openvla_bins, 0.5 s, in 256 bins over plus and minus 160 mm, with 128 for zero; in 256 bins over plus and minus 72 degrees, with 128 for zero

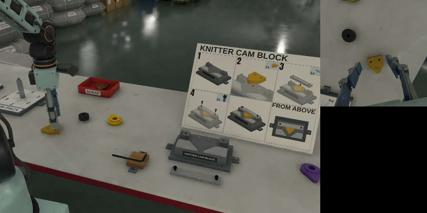R -349 36 921, -2 88 48, 27 46 -84, 74. Base. Camera 530, 3 -88 -48

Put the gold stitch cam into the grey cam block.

125 144 134 128 129 128 137 128 128 128
